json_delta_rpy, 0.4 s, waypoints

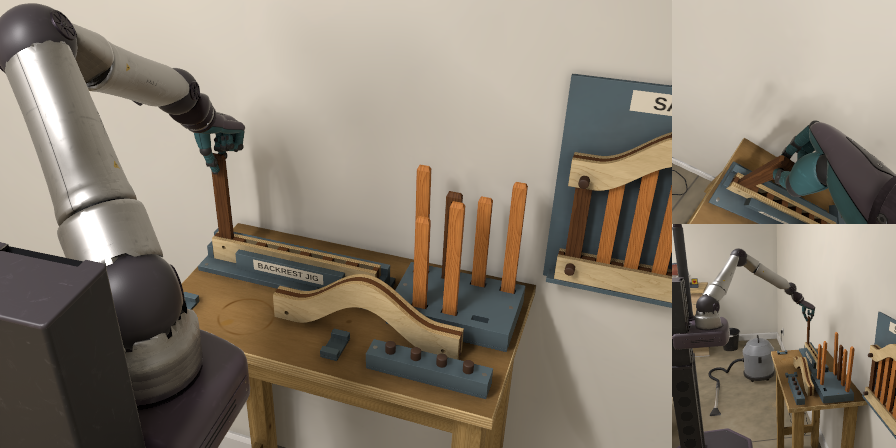R 661 211 1029, 4 0 -100, 99 -9 4, 0, tips 15 36 124, 16 57 125, 7 45 63, -10 43 56, -22 42 51. Base. Camera -539 -475 1761, 79 29 -54, 34 -94 -2

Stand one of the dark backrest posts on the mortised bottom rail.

{"arm": {"position": {"x": 0.1, "y": -0.2, "z": 1.5}, "rotation": {"roll": 0.0, "pitch": -0.1, "yaw": 0.0}, "thumb": {"thumb_x": 0.0, "thumb_y": -0.5, "thumb_z": 0.0}, "index": {"index_x": 0.0, "index_y": 0.6, "index_z": 0.0}, "middle": {"middle_x": -0.1, "middle_y": -0.5, "middle_z": 0.2}, "ring": {"ring_x": 0.2, "ring_y": -0.5, "ring_z": 0.1}, "little": {"little_x": 0.7, "little_y": -0.9, "little_z": 0.7}}}
